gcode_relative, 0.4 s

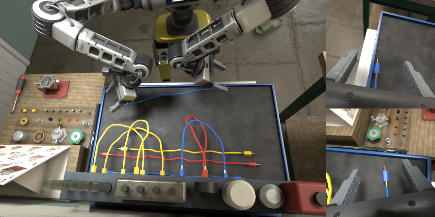R 405 -295 72, 18 -71 -68, -97 -25 0, 73. L 361 121 77, 7 74 -67, 99 -10 -1, 80. Base. Camera 735 -30 748, -38 -10 -92, 4 99 -12

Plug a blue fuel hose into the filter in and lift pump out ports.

T1 G91 G1 X0.1 Y-2.1 Z1.8 A-0.3 B0.2 C0.0 S80.2
T2 G91 G1 X-0.2 Y-1.9 Z-0.1
